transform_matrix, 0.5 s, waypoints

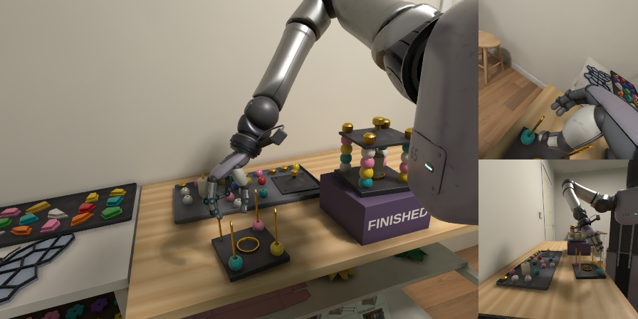R 388 -126 959, -15 30 -94, 89 45 0, 35, tips 12 15 104, 20 63 105, 5 63 105, -8 34 55. Base. Camera 255 316 1239, 22 -91 -36, -98 -20 -9
matrix: -0.425 0.892 -0.152 0.388 0.839 0.451 0.303 -0.126 0.339 0.002 -0.941 0.959; gripper: 0.035; thumb: 0.012 0.015 0.104; index: 0.020 0.063 0.105; middle: 0.005 0.063 0.105; ring: -0.008 0.034 0.055
base: 0.000 0.000 0.000

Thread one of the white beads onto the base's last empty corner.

matrix: -0.287 0.952 -0.102 0.417 0.896 0.305 0.323 -0.280 0.339 0.001 -0.941 0.964; thumb: 0.013 0.015 0.104; middle: 0.005 0.062 0.105
